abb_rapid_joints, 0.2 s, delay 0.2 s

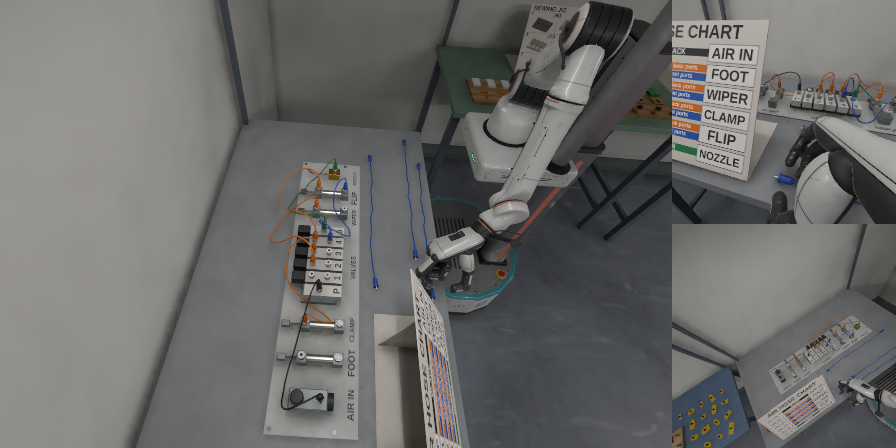R joints -72 37 120 67 -38 31, 336 573 32, 2 54 -84, 100 -3 0, 26, tips 24 33 154, 23 99 156, 9 62 105, -14 57 94, -30 55 85. Torso joints 558. Base. Camera 667 1008 903, -2 -60 -80, -100 -4 6
MoveAbsJ [-71.8,37.5,120.1,67.2,-38.0,31.2], vmax, fine, tool0;
g_MoveTo 26.4;
Set_thumb [23.6,33.2,154.3];
Set_index [23.5,99.4,156.0];
Set_middle [9.2,62.4,105.4];
Set_ring [-14.3,56.8,94.2];
Set_little [-30.3,55.1,84.7];
Set_torso [558.1];
Set_base [0.0,0.0,0.0];

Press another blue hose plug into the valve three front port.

MoveAbsJ [-69.4,40.8,118.3,62.2,-38.1,34.5], vmax, fine, tool0;
g_MoveTo 17.0;
Set_thumb [24.6,40.2,154.3];
Set_index [24.4,93.1,156.0];
Set_middle [9.2,62.4,105.0];
Set_ring [-14.4,56.8,94.1];
Set_little [-29.9,55.1,84.8];
Set_base [0.1,0.2,0.0];
